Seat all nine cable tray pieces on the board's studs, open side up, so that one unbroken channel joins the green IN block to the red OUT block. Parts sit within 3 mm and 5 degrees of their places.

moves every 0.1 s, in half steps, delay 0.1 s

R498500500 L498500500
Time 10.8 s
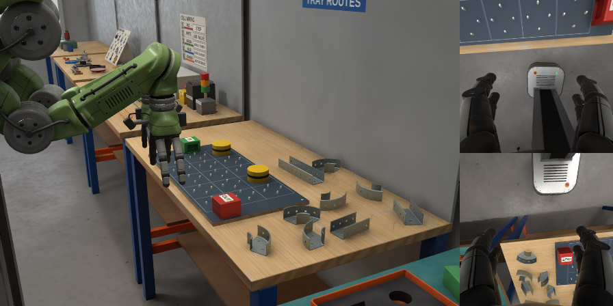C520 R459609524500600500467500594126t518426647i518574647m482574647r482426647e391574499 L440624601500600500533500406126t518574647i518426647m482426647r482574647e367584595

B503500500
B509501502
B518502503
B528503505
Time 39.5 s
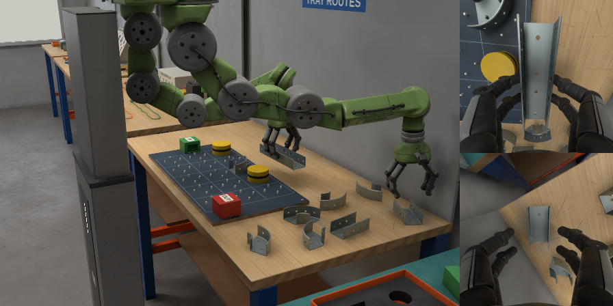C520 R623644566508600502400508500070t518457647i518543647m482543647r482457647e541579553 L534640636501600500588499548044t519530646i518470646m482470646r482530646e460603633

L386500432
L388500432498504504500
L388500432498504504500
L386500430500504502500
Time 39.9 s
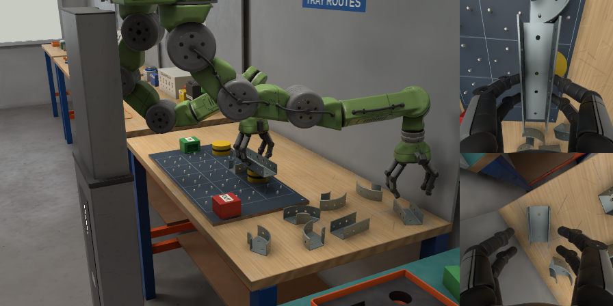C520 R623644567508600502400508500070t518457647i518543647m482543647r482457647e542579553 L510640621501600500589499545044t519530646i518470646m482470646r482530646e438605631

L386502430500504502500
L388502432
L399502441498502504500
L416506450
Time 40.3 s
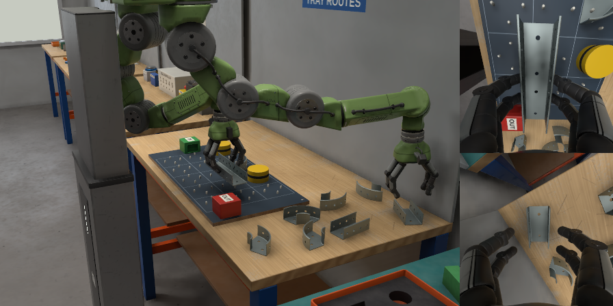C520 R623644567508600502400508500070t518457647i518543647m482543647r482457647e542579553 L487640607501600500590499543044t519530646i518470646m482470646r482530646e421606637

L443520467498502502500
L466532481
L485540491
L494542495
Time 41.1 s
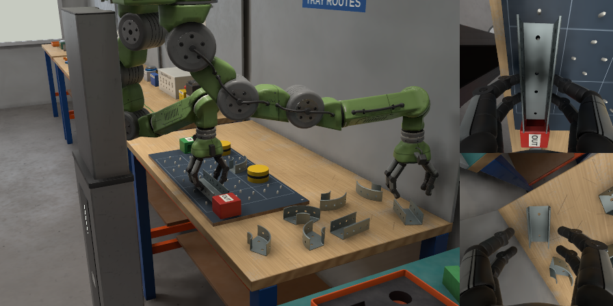C520 R623644567508600502400508500070t518457647i518543647m482543647r482457647e542579553 L479651602500600500590500543044t519530646i518470646m482470646r482530646e417614641

hold
R496510500 L498500500
R496524498500500502500 L500502498
R496540498 L500504498500502500500
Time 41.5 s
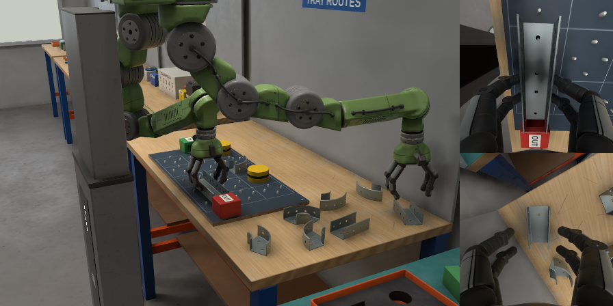C520 R622647566507600501400507500070t518457647i518543647m482543647r482457647e542579553 L479652601501600499590500543044t519530646i518470646m482470646r482530646e418614641

R498546498500498500500t500503500i500497500m500497500r500503500 L498508498e500498500
R498546500i500495500m500495500r500505500 L496510498e498496502
R498534500t500510499i500486499m500486499r500514499 L498512500
R496522500t500504500i500497500m500497500r500503500 L498512500
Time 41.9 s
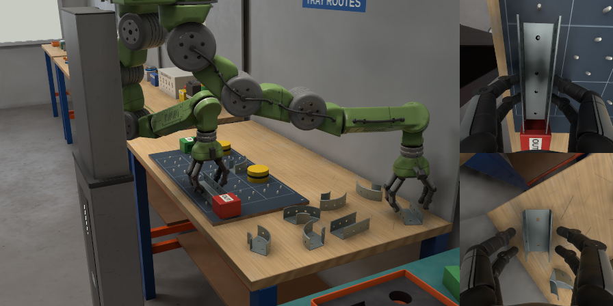C520 R623657566506600501400506499060t518461647i518538647m482538647r482462647e543580553 L479654601500600500591500542044t519530646i518470646m482470646r482530646e417614641

R498508500t500503500i500496500m500496500r500504500 L498512500
R498502500t500511498i500486497m500486497r500514497 L496508500
R496502500t500505500i500495500m500495500r500505500 L498504500
R496502500t500504500i500496500m500500501r500500501
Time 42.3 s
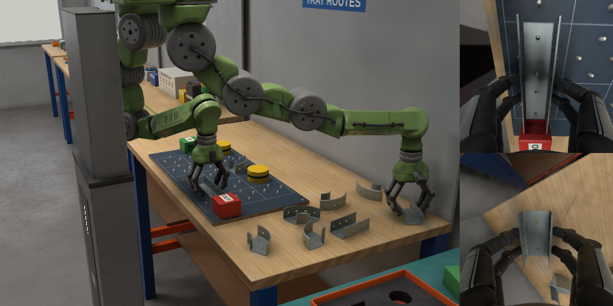C520 R623658566507600501400507499046t518468646i518531646m482531646r482469646e543581553 L480656601500600499591500542044t519530646i518470646m482470646r482530646e417615641

Rt500507499i500489498m500489498r500512498
Rt500516496i500476493m500475493r500525493
Rt500523493i500467488m500466487r500535487
R498496500
R498486500m500468488
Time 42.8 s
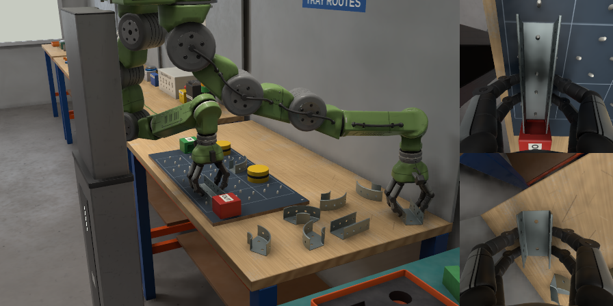C520 R622659566507600501400507499044t518469646i518529646m482530646r482470646e543581553 L480656601500600499591500542044t519530646i518470646m482470646r482530646e417615641

R498468500t500522493
R498448500
R498436500
R498432500
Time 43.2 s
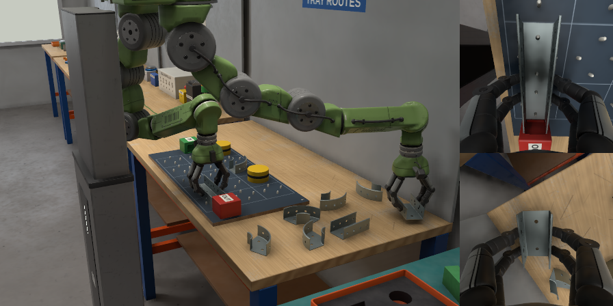C520 R622651566507600501400507499044t518469646i518529646m482530646r482470646e542580553 L480656601500600499591500542044t519530646i518470646m482470646r482530646e417615641

R498444500
R498460500
R498480500
R498492500
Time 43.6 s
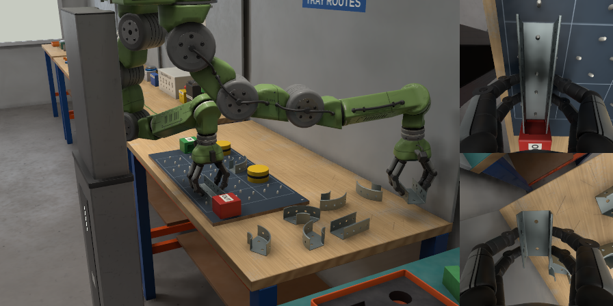C520 R622641566507600502400507499044t518469646i518529646m482530646r482470646e542578553 L480656601500600499591500542044t519530646i518470646m482470646r482530646e417615641

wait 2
Lt500485496i500523493m500524493r500476493
Lt500495499i500508498m500508498r500492498
L496500500t500501500i500499500m500499500r500501500
L496498500t500501500i500499500m500499500r500501500
L498492500t500501500i500498500m500498500r500501500
L498484502t500501500i500498500m500498500r500501500
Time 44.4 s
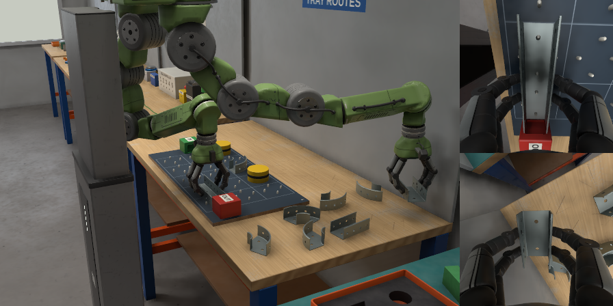C520 R623641566507600501400507499044t518469646i518529646m482530646r482470646e542578553 L479655601500600500591500542048t519533646i518468646m482468646r482533646e417614641

L498468500t500505500i500494500m500494500r500505500
L498454500t500510500i500490500m500489500r500510500
R492496503500502500500 L500450504500498500500i500491501m500491501
R481496510500504500500 L505456510500496500500
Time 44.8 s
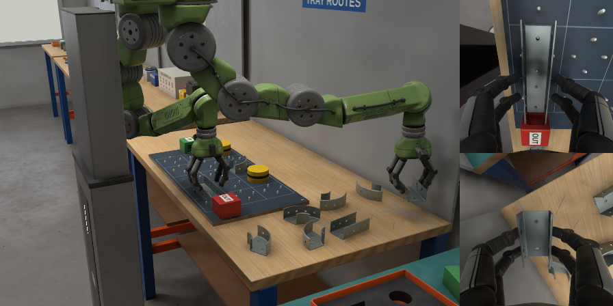C520 R622641566507600501400507499044t518469646i518529646m482530646r482470646e541578553 L479648601501600499591500542062t519540646i518461646m482461646r482539646e418611640

R456496526500510500500 L517472530500492500500
R428498542500516500500 L532488551500486500500t499501501i500499500m500499500
R401498555500524502500 L545496578500478500500
R384498566500528502500 L557498599502472500500
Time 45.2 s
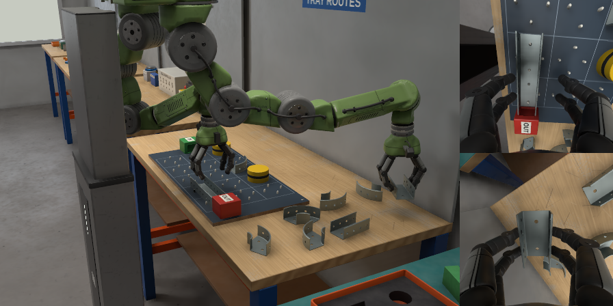C520 R612641572507600501401507508044t518469646i518529646m482530646r482470646e529587555 L485643609500600499587501549069t519543646i518458647m482457647r482542646e418607636

R375498571500530502500 L564500612502470500500
R375500573500530504500 L566500616502470498500t500497500i500503500m500503500r500497501
R377500573500530504500 L566500618504468498500t500492500i500508500m500508500r500491501
R377502571500530504500 L566498618504468498500t500488500i500512500m500512500r500488500
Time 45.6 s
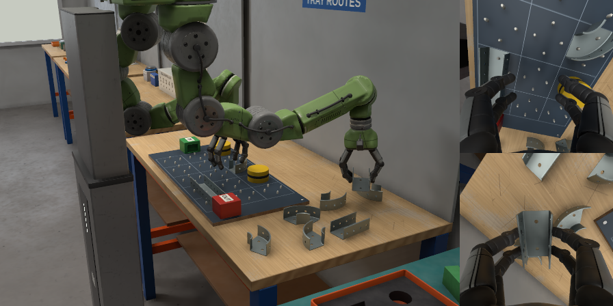C520 R585640587507600499405507530044t518469646i518529646m482530646r482470646e510596559 L499643633500600498574502567067t518542647i518459647m482458647r482541646e428607631

R377500571502528504500 L562498620502468498500t500488500i500512500m500512500r500488500
R375500573502528502500 L553498623502468498500t500488500i500512500m500512500r500488500
R373500573500530502500 L529498625504468498500t500488500i500512500m500512500r500488500
R373500571500530504500 L503498629504468498500t500496499i500506499m500506499r500494499
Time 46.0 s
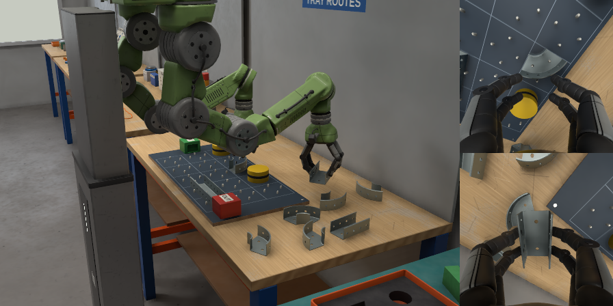C520 R560641602507600499413507550044t518469646i518529646m482530646r482470646e495601559 L511643659499600498556502583038t518527647i518473647m482472647r482527647e444606636

R373500571500530504500 L471498626504468498500t500488496i500516495m500517495r500484495
R375498571500530502500e461498507 L443498619504468498500t500498500i500503500m500503500r500497500
R375498571502530502500 L426500612502468500500t500492498i500509497m500510497r500491497
R375500571502530502500 L418500605502468500500t500503502i500496502m500496502r500504502
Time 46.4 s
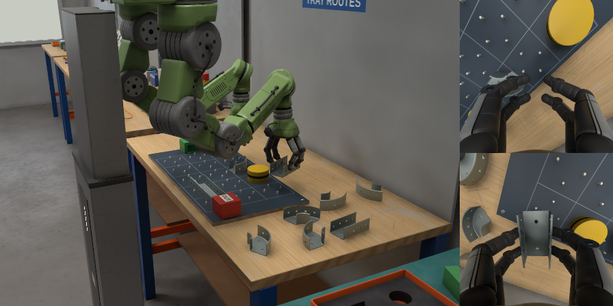C520 R533640618506600497426507567044t518469646i518529646m482530646r482470646e486601560 L503643685500600499535501594018t518518645i518483645m482483645r482516645e445605642

R375502571500530502500 L415500601502468500500
R375500571500530502500 L417500597504470500500
R375498569502530502500 L427500582504474502500
R380500568502528502500 L440500563502480502500
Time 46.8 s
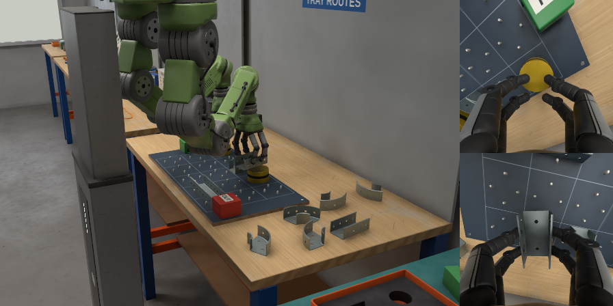C520 R507641633505600495443507582044t518469646i518529646m482530646r482470646e481603567 L486643706501600499513501599023t518520647i518481646m482481646r482519646e443605648

R396512559502524502500 L460498539502488502500
R416526545502520502500 L478498518502494500500
R448538525502512502500e485488509 Le496468496
R473542512502506502500e492486497
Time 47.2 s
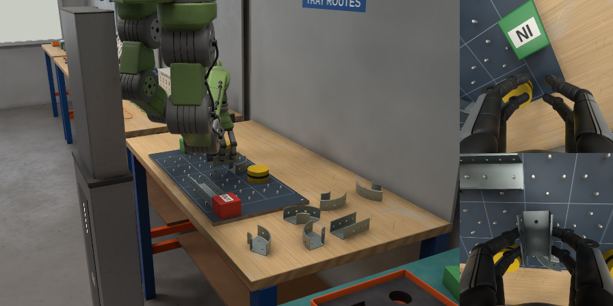C520 R487645644504600494457507590044t518469646i518529646m482530646r482470646e477603574 L478643714501600499505501600023t518520647i518480646m482481646r482519646e442605650

R488534503e496502496
R496520500
R498508500502500500500
hold
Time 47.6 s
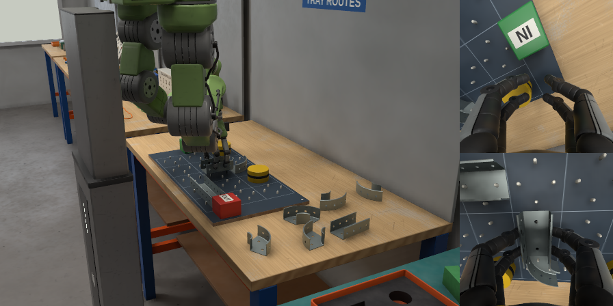C520 R485651645504600495459506591044t518469646i518529646m482530646r482470646e476604573 L479643714500600500506500600023t518520647i518480646m482481646r482519646e442605650

hold
hold
hold
hold
R500498498
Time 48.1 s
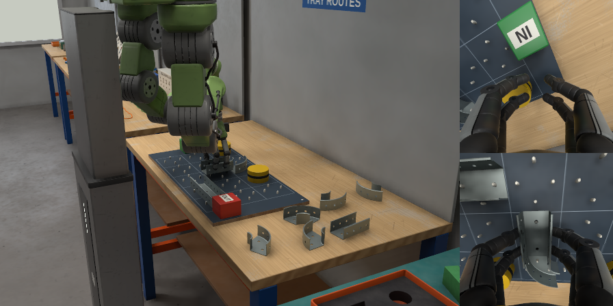C520 R485651645504600495459506591044t518469646i518529646m482530646r482470646e476604573 L479643714501600500505500600023t518520647i518480646m482481646r482519646e442605650

hold
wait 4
R501500494 L500498496
L501498494
R500498496
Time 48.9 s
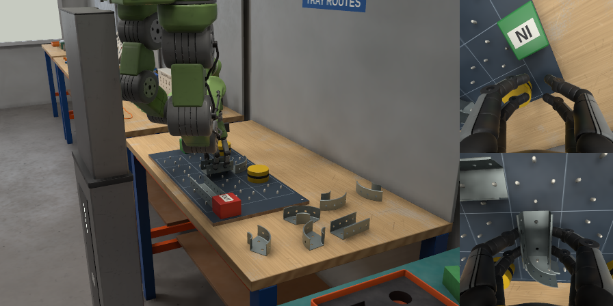C520 R485652645504600495459506591044t518469646i518529646m482530646r482470646e476604572 L479643714501600500505500600023t518520647i518480646m482481646r482519646e442605650

Le497462494
L498498498
hold
R502500500
R504500500
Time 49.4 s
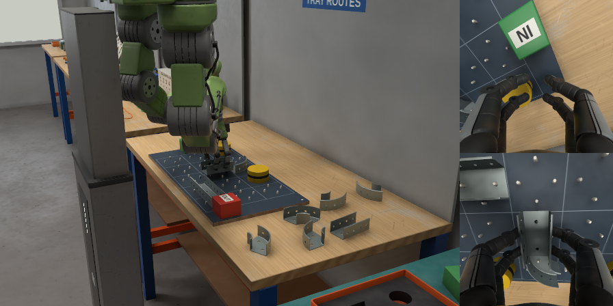C520 R485652645504600495459506591044t518469646i518529646m482530646r482470646e476604573 L479643713501600500505500600023t518520647i518480646m482481646r482519646e442605650

R506500501
R506502501
R502506500
R500510498
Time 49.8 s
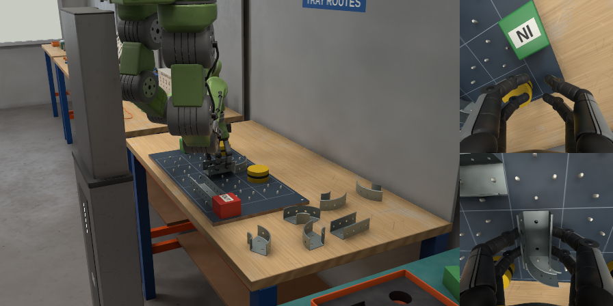C520 R486653646504600495459506591044t518469646i518529646m482530646r482470646e477604573 L479643713501600500505500600023t518520647i518480646m482481646r482519646e442605650

R498512498
R498512496
R500508498
R500506498
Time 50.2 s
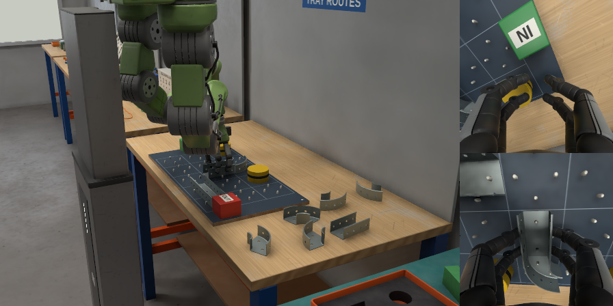C520 R486655646504600495459506591044t518469646i518529646m482530646r482470646e477605573 L479643713501600500505500600023t518520647i518480646m482481646r482519646e442605650

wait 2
Rt500518495i500475492m500474491r500528490
R498498498t500507499i500490498m500490498r500511498
R498496498t500499500i500500501m500501500r500499500
R498494498t500499500i500501500m500501500r500499500
R500490498t500498500i500501500m500501500r500498500
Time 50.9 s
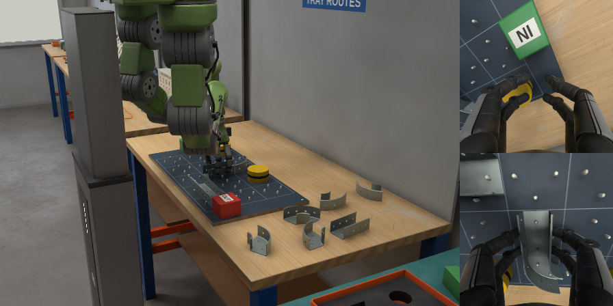C520 R486655646504600495459506591047t518468646i518531647m482532646r482468647e477605573 L479643713501600500505500600023t518520647i518480646m482481646r482519646e442605650

R500482496t500498500i500502499m500501500r500498500
R500466496t500495500i500505500m500505500r500495500
R500452496t500490500i500511500m500512500r500490500
R509450489t500492500
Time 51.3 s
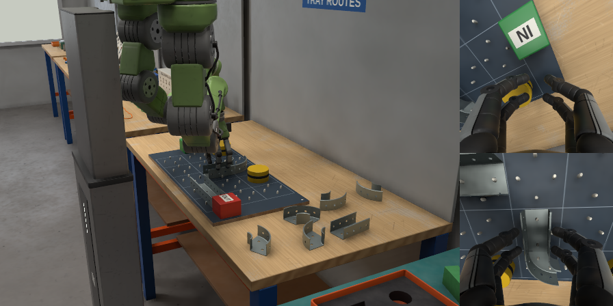C520 R487649645504600496459506591058t518462646i518536646m482536646r482463647e477603573 L479643713501600500505500600023t518520647i518480646m482481646r482519646e442605650

R520458478m500507500
R544476456500502500500m500502500 L505498492
R566490434 L512498483
R584498415500502500500e507504468 L530498458e500490480
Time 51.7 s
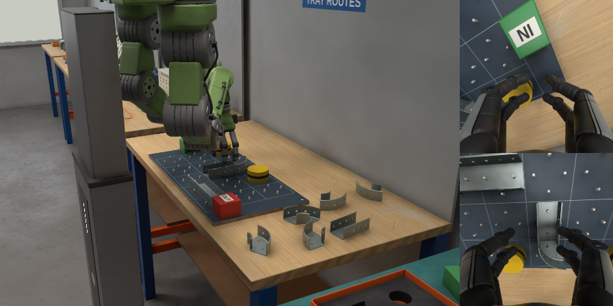C520 R495643637503600496460505591069t518458646i518543646m482543646r482457647e479601566 L480643712501600500505500600023t518520647i518480646m482481646r482519646e442605649

R595500406500504500500 L550498432
R597500402 L568498410
R597502402500502500500 L580500395
R597500404 L584500387
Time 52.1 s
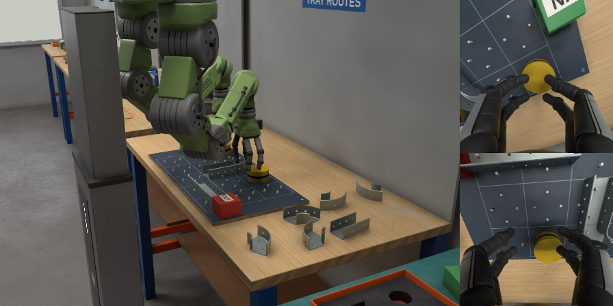C520 R516642617502600497461503592069t518457646i518543646m482543646r482457647e480603554 L494643695500600501505499600023t518520647i518480646m482481646r482519646e443605642

R597500404498504498500 L583500383
R597500404498504498500 L577500380
R597500402500504498500 L569500376
R593502398 L562500371
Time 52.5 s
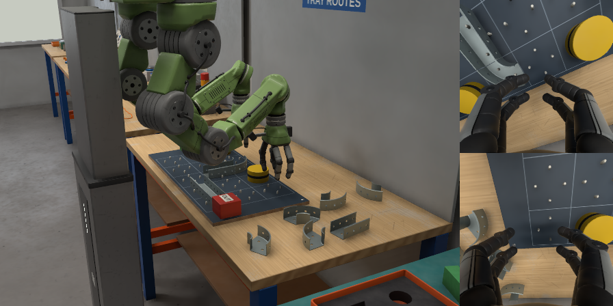C520 R537642597502600498464502593069t518457646i518543646m482543646r482457647e481602549 L510644669500600501505499600023t518520647i518480646m482481646r482519646e445607638

R588500395498502500500 L556498368
R580500389498502500500 L550498366
R571500382500504498500 L548500364
R557500377 L546500366
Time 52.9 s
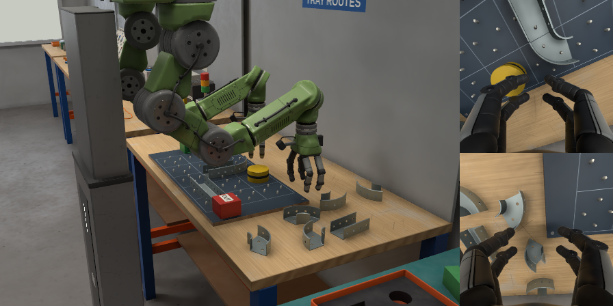C520 R554643574501600499465501594069t518457646i518543646m482543646r482457647e485601547 L522644641500600501505499600023t518520647i518480646m482481646r482519646e450608633

R547500372498502500500 L546498366
R540500369498502500500 L546498364
R538500369498504500500 L548498366
R536500367498504500500 L548498366
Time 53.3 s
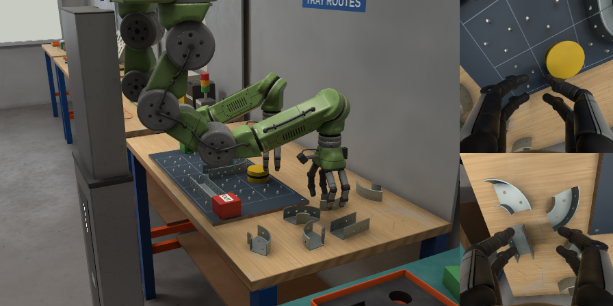C520 R564643547500600500467501594069t518457646i518543646m482543646r482457647e489600543 L532644612500600501505499600023t518520647i518480646m482481646r482519646e461608626

R536500367 L546498366
R536500367500502500500 L546496366
R536498369500504500500e546462462 L544496369
R534498368 L538496385
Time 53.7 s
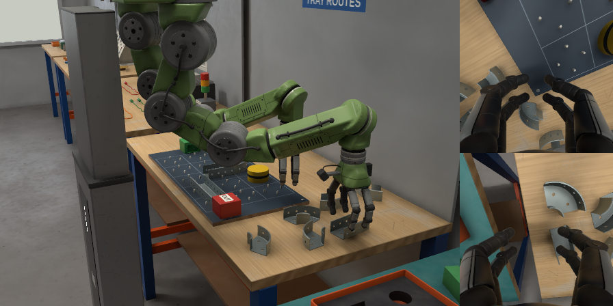C520 R572643518499600501469499595069t518457646i518543646m482543646r482457647e498595536 L542644584499600501505499600023t518520647i518480646m482481646r482519646e475604613

R531498374498502498500 L530496408
R528496392498502498500 L519494443496498498500
R522496414 L510494473
R513496445 L503496492
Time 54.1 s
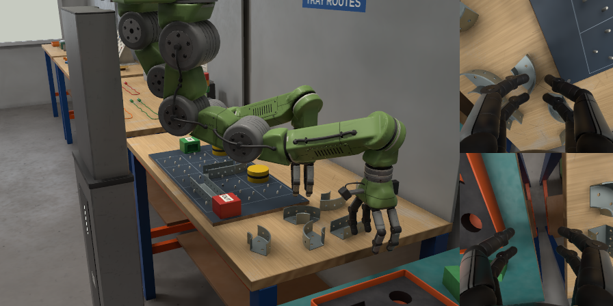C520 R578643495499600501470499596069t518457646i518543646m482543646r482457647e508591526 L547644569500600501505499600023t518520647i518480646m482481646r482519646e481599605

R504496474498502498500 L498498500
R501498492
R498498498
R498498500498500500500
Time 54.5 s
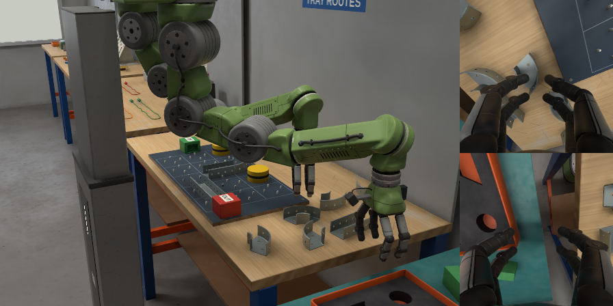C520 R579643492500600501471499596069t518457646i518543646m482543646r482457647e510590524 L547644569500600500505500600023t518520647i518480646m482481646r482519646e481599605

hold
hold
hold
R496498504 L496498504
R495498506 L495498506
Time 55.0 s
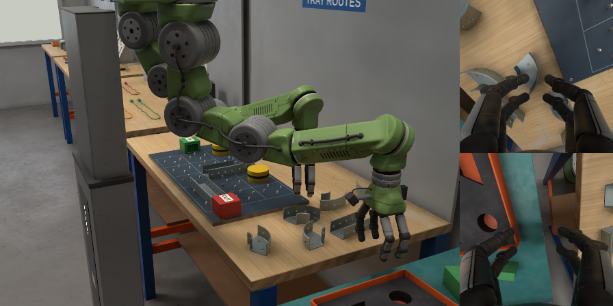C520 R579643491500600500471500596069t518457646i518543646m482543646r482457647e510590525 L547644569500600500505500600023t518520647i518480646m482481646r482519646e481599605

hold
hold
hold
L498512502
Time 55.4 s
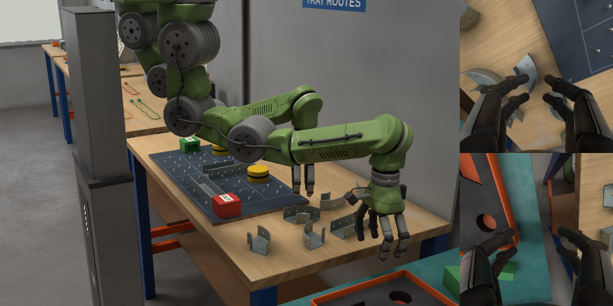C520 R579643492500600500471500596069t518457646i518543646m482543646r482457647e510591525 L547644570500600500505500600023t518520647i518480646m482481646r482519646e481600606

L498526502
L496540504500498500500
R498496502 L496548504t500497500i500502500m500502500r500498500
L496548502t500497499i500503499m500504499r500497499
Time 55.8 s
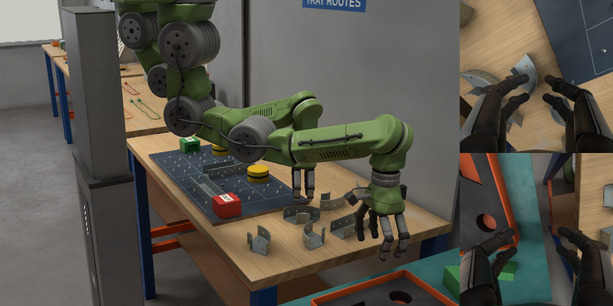C520 R579643492500600500471500596069t518457646i518543646m482543646r482457647e510591525 L547651570500600500504500600023t518520647i518480646m482481646r482519646e480601606

L496538502t500491497i500512496m500513496r500488496
L498522502t500496500i500503500m500503500r500497500
L498510502t500497501i500501501m500502501r500498501
L498504500t500499502i500499503m500494503r500500503
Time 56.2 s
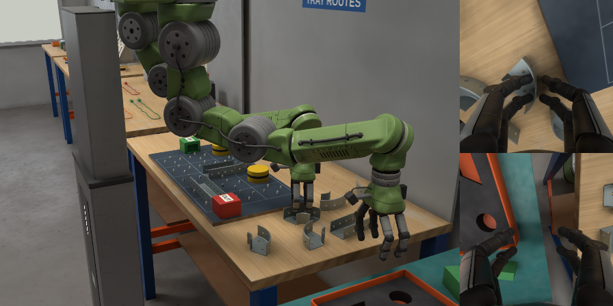C520 R579643492500600500471500596069t518457646i518543646m482543646r482457647e510590525 L547658570500600500504500600010t518513645i518487645m482488645r482513645e479602607

L496502502t500496500i500502501m500496501r500498501
L496502502t500495500i500504500r500496500
Lt500495500i500505500r500495500
Lt500496500i500504500r500495500
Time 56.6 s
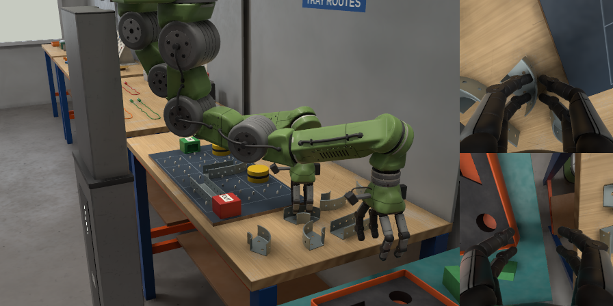C520 R579643492500600500471500596069t518457646i518543646m482543646r482457647e510590525 L547659570500600500504500600005t518509646i518488646m482483647r482511646e479603607

Lt500495500i500504500r500495500
Lt500499500i500501500m500501500
Lt500492496i500513494m500513495r500488494
L498494500t500484491i500525486m500525489r500478487
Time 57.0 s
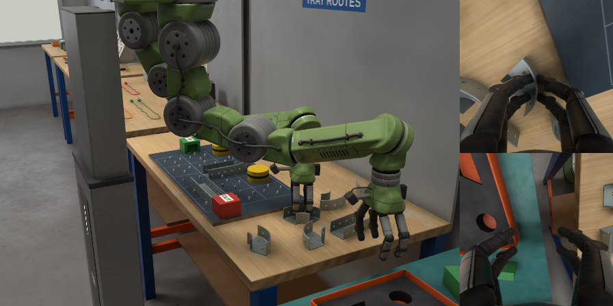C520 R579643492500600500471500596069t518457646i518543646m482543646r482457647e510590525 L547659570500600500504500600001t518507647i518490647m482484646r482506647e479603607

L498486500t500479487i500532480m500530484r500473482
L498466500i500530481m500526486r500475484
L498450502r500476484
L498436502t500483490i500527484m500522489r500478487
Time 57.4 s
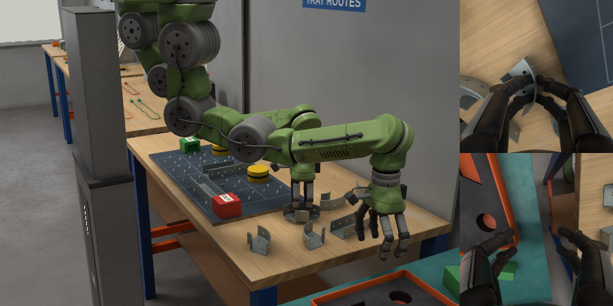C520 R579643492500600500471500596069t518457646i518543646m482543646r482457647e510590525 L547654570500600500504500600000t518505645i518492646m482489645r482503644e479602606

L496432502t500481489i500530482m500525487r500476485
L498442500
L498460500
L498478502
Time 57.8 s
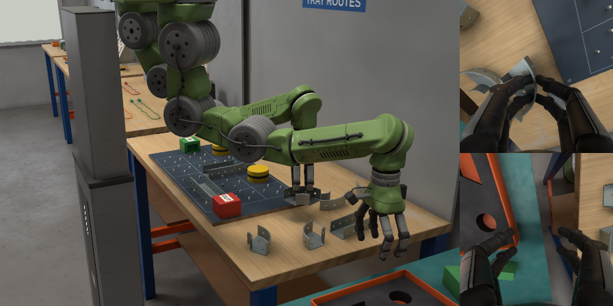C520 R579643492500600500471500596069t518457646i518543646m482543646r482457647e510590525 L547642570501600500504500600000t518505645i518492646m482489645r482503644e481599606

hold
hold
hold
R502498496
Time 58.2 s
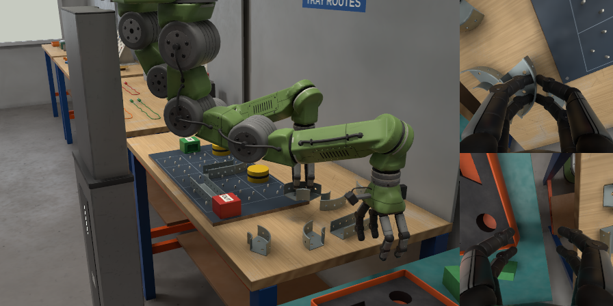C520 R579643492500600500471500596069t518457646i518543646m482543646r482457647e510590525 L547641570500600500504500600000t518505645i518492646m482489645r482503644e481599605

R507500493
R509502491
R509504491
hold
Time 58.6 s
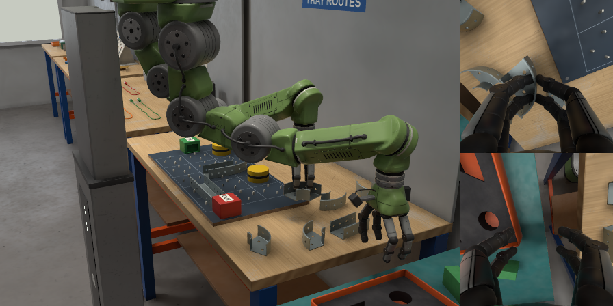C520 R581644490500600500471500596069t518457646i518543646m482543646r482457647e512590523 L547641570500600500504500600000t518505645i518492646m482489645r482503644e481599605

R498500500
hold
hold
hold
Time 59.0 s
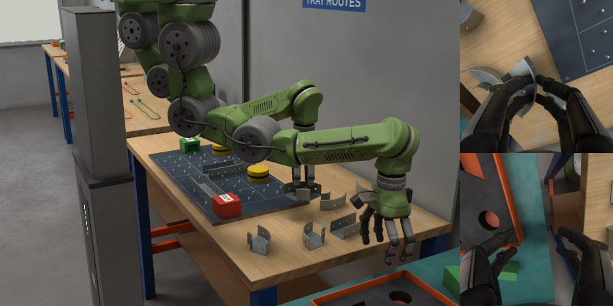C520 R581644490500600500471500596069t518457646i518543646m482543646r482457647e512590523 L547640570500600500504500600000t518505645i518492646m482489645r482503644e481599605

B500501501
B497504510
B491511525
B484519543
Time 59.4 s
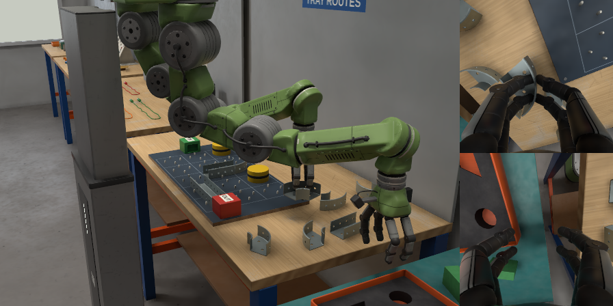C520 R583645495500600501468499595069t518457646i518543646m482543646r482457647e511590527 L546641574500600500500500600000t518505645i518492646m482489645r482503644e478599608

B478526556
B475529563
B475529564
B477527559
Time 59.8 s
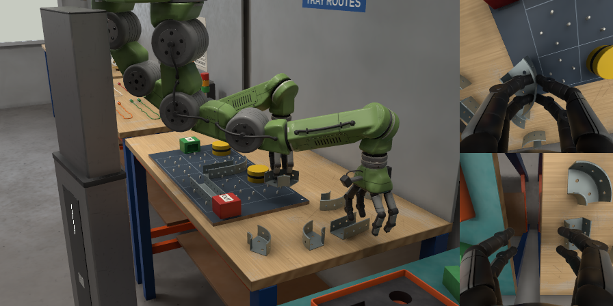C520 R579644530500600500452500588069t518457646i518543646m482543646r482457647e505590548 L529640601500600500483500598000t518505645i518492646m482489645r482503644e458599621

B482522548
B488514533
R504504496 Li500531481r500477486 B494506516
hold
